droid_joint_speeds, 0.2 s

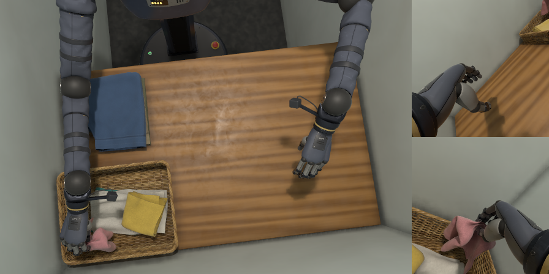R joints 48 20 -16 61 1 -39 26, 812 -356 192, 54 -12 -83, 81 -19 55, 7, tips 11 39 122, 21 60 126, 4 63 126, -13 57 122, -28 57 109. L joints 69 68 -68 95 79 -38 4, 636 338 238, 29 -12 -95, -88 36 -31, 69, tips 15 -5 124, 21 -89 125, 4 -89 125, -13 -89 122, -28 -91 109. Torso joints 722. Base. Camera 617 47 1169, -9 1 -100, 13 99 0

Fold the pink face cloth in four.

[0.00, 0.00, 0.00, 0.00, 0.00, 0.00, 0.00, 1.00, 0.000, 0.000, 0.000, 0.000, 0.000, 0.000, 0.000, 0.000, 0.000, 0.000, 0.000, 0.000, 0.000, 0.000, 0.000, 0.00, 0.00, 0.00, 0.00, 0.00, 0.00, 0.00, 0.28, 0.000, 0.000, 0.000, 0.000, 0.000, 0.000, 0.000, 0.000, 0.000, 0.000, 0.000, 0.000, 0.000, 0.000, 0.000, 0.000, 0.000, 0.000, 0.00]
